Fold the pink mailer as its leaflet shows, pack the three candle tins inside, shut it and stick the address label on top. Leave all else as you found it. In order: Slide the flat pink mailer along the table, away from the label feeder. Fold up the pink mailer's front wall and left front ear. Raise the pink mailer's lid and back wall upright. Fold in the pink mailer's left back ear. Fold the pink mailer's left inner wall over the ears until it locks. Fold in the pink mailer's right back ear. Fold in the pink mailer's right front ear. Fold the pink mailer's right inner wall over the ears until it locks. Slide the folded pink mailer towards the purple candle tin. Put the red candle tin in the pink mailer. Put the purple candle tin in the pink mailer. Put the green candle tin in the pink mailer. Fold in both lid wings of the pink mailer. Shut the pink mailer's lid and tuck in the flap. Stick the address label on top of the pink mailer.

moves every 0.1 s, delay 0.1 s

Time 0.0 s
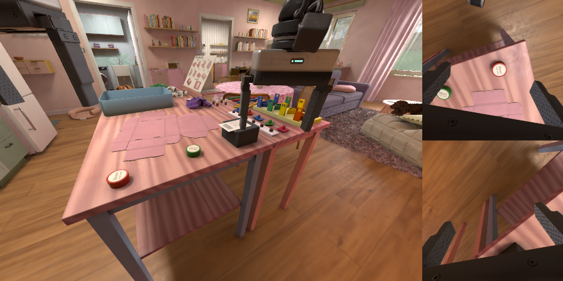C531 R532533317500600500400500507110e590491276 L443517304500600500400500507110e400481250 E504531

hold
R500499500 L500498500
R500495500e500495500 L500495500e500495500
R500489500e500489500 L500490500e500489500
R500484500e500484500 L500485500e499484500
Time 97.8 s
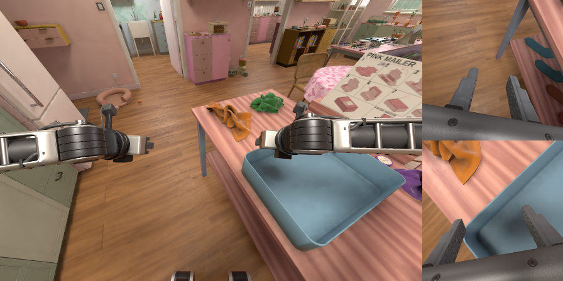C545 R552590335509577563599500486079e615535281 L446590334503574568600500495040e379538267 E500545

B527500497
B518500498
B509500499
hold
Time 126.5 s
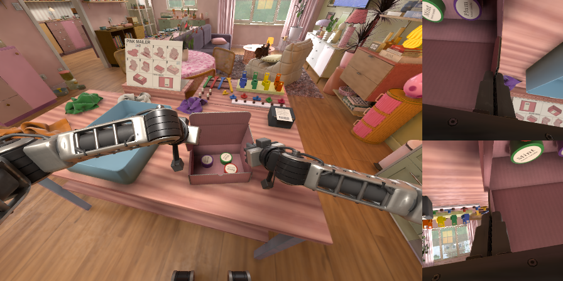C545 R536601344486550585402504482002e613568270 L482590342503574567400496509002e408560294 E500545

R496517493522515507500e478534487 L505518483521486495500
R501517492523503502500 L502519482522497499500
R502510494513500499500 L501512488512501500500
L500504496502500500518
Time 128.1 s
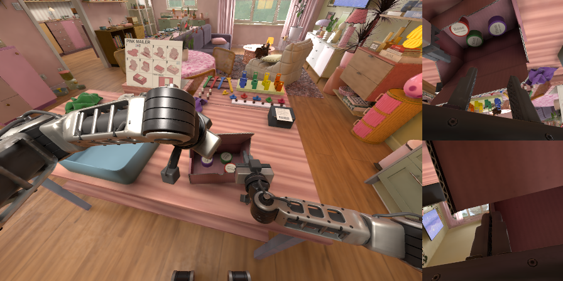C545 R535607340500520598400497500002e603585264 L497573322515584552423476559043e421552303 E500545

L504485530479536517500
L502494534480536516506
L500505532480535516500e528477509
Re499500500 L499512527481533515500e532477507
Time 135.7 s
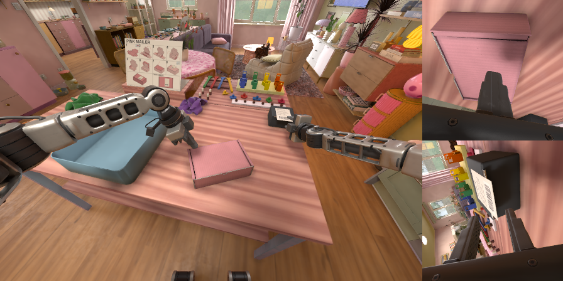C545 R595609390505539592498592461036e613553280 L487600341542591501497500600000e407552296 E500545

hold
R502508511504500500497
R504516522507500500489
R506515527505500500500
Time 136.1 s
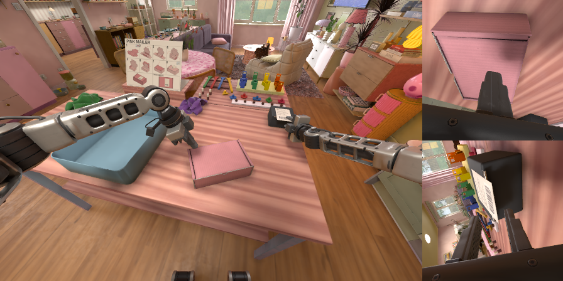C545 R595611394505535593498594465024e612556281 L487600341542591501497500600000e407552296 E500545

R507506529
R504502518
R501501506500500500475
hold
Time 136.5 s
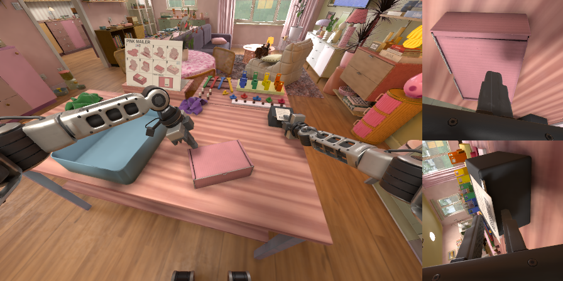C545 R597614403505532594498595468010e601564286 L487600341542591501497500600000e407552296 E500545

hold
hold
hold
hold
R500503499
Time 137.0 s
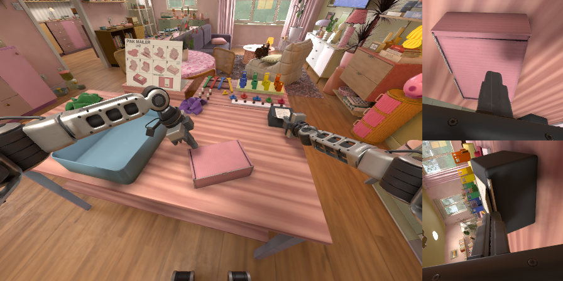C545 R598612404505530595498595470000e601565287 L487600342542591501497500600000e407553296 E500545

R500481497
R497459491
R485458478500497499500
R470472470502495500500
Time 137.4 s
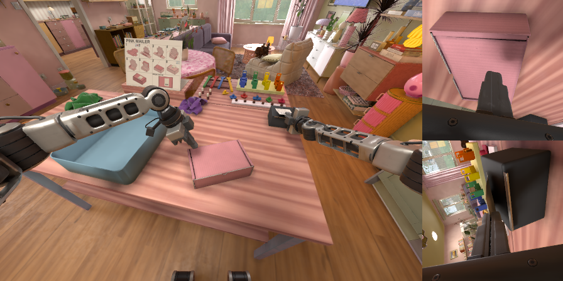C545 R597603402505532595498595469000e607555285 L487600341542591501497500600000e407552296 E500545

R458485467503493500500e518490482
R452493465503492500500e512497486
R450498464503491501500e508503488
R451501463504491501500e505507490
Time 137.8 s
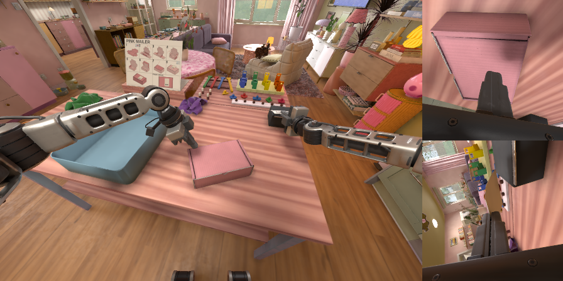C545 R580595387496528596501596472000e616549278 L487600341542591501497500600000e407552296 E500545

R451503463504492500500e503507493
R451504462503492500500 Le500497501
R451503462503491501500
R452502462503491501500
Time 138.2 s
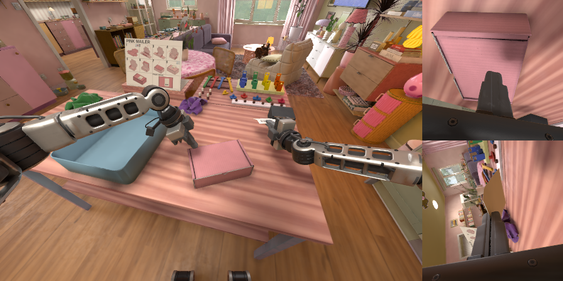C545 R559596371484524596504597477000e617552275 L487600341542591501497500600000e407552296 E500545

R453502462503492501500
R453503462503492501500
R453504461503491501500e489514507
R454506461502492500500
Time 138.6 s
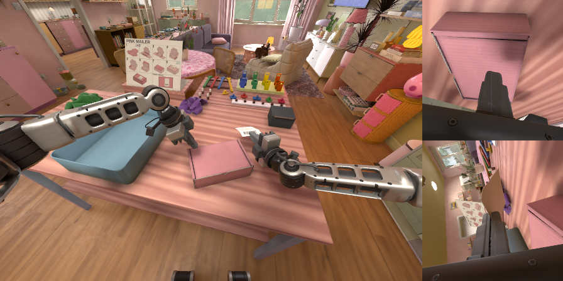C545 R538597354471519594505598482000e615559275 L487600341542591501497500600000e407552296 E500545

R454508461502492500500
R458509463502492500500
R475506477
R491502493
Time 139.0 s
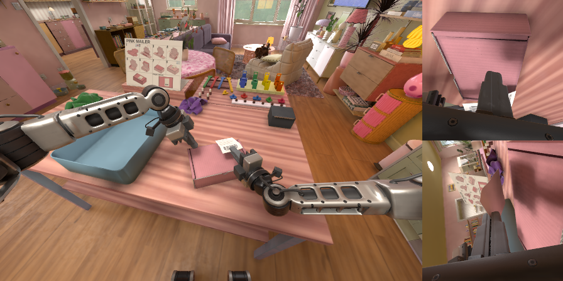C545 R518600336460516590507599486000e608567278 L487600341542591501497500600000e407552296 E500545

R499501500
hold
hold
hold
